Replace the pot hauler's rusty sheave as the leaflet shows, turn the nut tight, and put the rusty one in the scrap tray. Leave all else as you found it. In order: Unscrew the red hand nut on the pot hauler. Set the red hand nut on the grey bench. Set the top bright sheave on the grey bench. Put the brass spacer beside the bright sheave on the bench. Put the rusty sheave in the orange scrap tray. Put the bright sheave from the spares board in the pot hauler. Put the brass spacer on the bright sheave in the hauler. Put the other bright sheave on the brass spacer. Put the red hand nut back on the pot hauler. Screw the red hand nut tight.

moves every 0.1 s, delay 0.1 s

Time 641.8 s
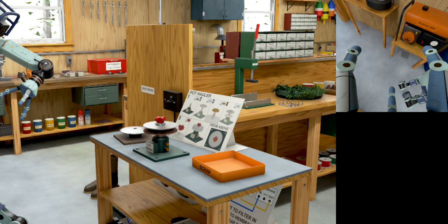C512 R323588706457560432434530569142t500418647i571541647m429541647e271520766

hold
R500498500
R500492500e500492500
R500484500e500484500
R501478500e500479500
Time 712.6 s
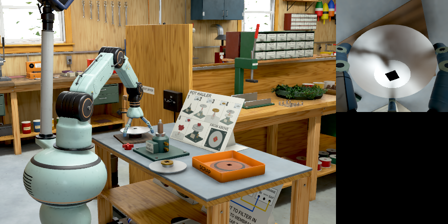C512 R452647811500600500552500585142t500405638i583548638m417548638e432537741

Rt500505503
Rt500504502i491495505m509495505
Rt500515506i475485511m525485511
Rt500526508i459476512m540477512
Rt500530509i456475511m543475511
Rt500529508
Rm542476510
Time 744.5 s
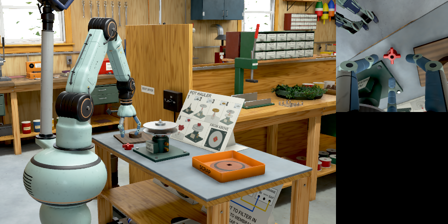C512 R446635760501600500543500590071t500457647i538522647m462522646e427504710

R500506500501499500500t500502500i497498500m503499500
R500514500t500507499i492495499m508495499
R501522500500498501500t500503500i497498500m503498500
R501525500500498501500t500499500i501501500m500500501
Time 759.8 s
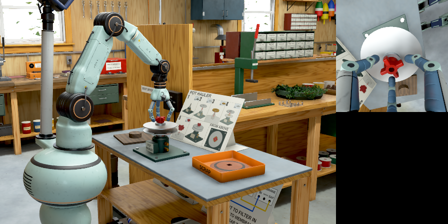C512 R489611741500600500404500529065t500459647i536520647m465520647e437499693

Rt500512500i490494500m511494500
Rt500512500i490494500m511494500
Rt500512500i489494500m511494500
Rt500502499i496498499m503498499
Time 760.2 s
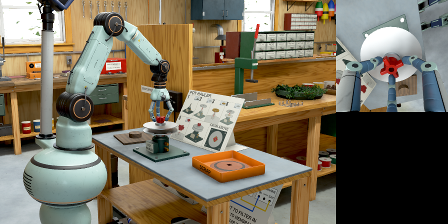C512 R489611741500600500404500530047t500470647i529517647m473515647e437499693

Rt500510495i483490492m515492492
Rt500518491i473484485m523488486
Rt500518491i471483484m522489487
R501499500500502499500t500518491i468481481m520494490
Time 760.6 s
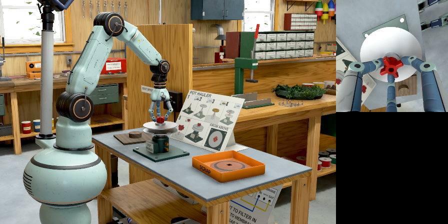C512 R489611741500600500404500530035t500476645i527516647m481507643e437499693

R501499500500513499500t500517491i465477477m523495488
R501499500500526500500t500517491i464476476m525495487
R501499499500538500500i465475476m526496487
R501499499500546499500i467476478m526497487
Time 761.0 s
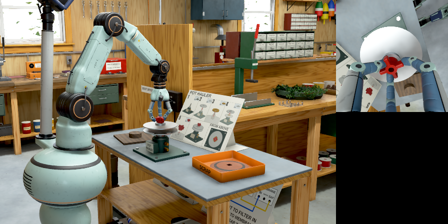C512 R489611741500600500412500548032t500479643i527517646m482506642e437499693

R501499499500551499500t500516492m526498487
R501499499500553500500m526498487
R500499498500552500500
R500499498500551499500m525498487
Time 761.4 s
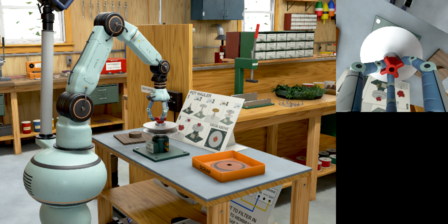C512 R489611742500600500465500594032t500480643i529516646m483507643e437499693

R499499498499551499500
R499499498499551500500i464477477m524499488
R499499499500552500500t500517491i463480478m523488484
R499499499500552500500
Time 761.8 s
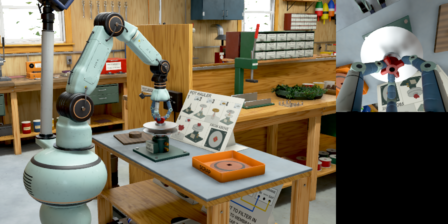C512 R489611742500600500539500592032t500481643i530516646m484508643e437499693

R499499499499552500500
R499499499499550500500
R498499499499547500500
R498499502500542500500
